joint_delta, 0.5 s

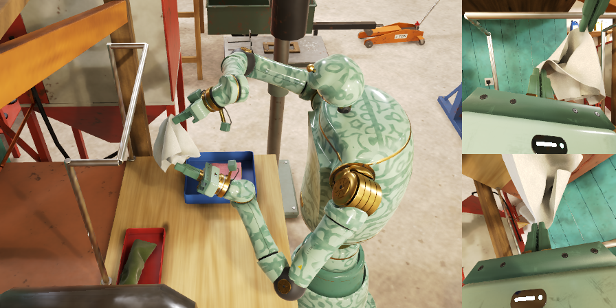R joints 116 7 -77 92 105 -135 -32, 553 -7 413, 79 -14 -60, 31 93 19, 2. L joints 39 26 -49 123 -40 -58 71, 547 98 321, 89 -14 44, -1 -96 -29, 2. Torso joints 331. Base. Camera 403 1072 1235, 0 -75 -66, -100 1 0

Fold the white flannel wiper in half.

R458566505598430541564520 L559526490560695393300498 T499 B500500500
